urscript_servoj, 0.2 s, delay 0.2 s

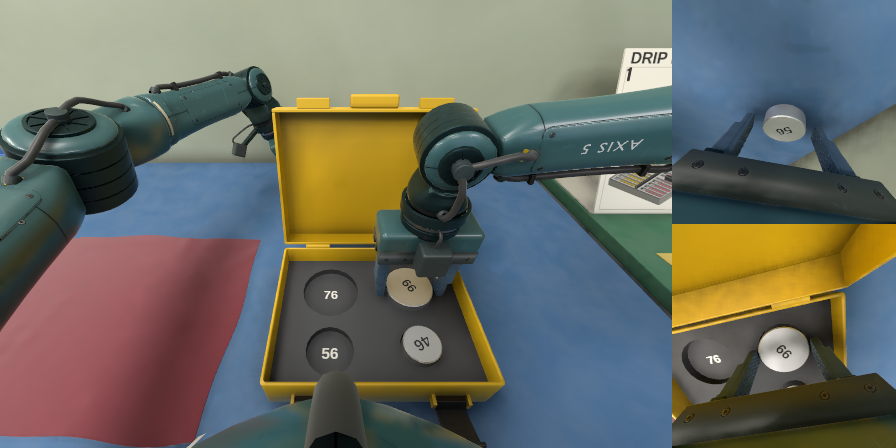R joints 111 36 -103 124 -77 81 -96, 343 -103 861, 1 0 -100, 1 -100 0, 72. L joints 95 8 -105 33 125 -72 124, 664 69 843, 11 -40 -91, 97 25 0, 80. Torso joints 249. Base. Head 0 42. Camera 113 0 1184, 74 0 -67, 0 -100 0
servoj([1.9339, 0.6348, -1.7910, 2.1691, -1.3377, 1.4081, -1.6685]) # right
rq_move(89) # right
servoj([1.6567, 0.1469, -1.8301, 0.5770, 2.1762, -1.2488, 2.1694]) # left
rq_move(70) # left
set_torso([0.249])
set_base([0.000, 0.000, 0.0000])
set_head([-0.0003, 0.7324])

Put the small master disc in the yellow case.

servoj([2.0295, 0.7273, -1.6900, 2.1418, -1.1926, 1.5454, -1.7806]) # right
servoj([1.6565, 0.1469, -1.8293, 0.5763, 2.1756, -1.2491, 2.1691]) # left
rq_move(190) # left
set_head([0.0002, 0.7306])
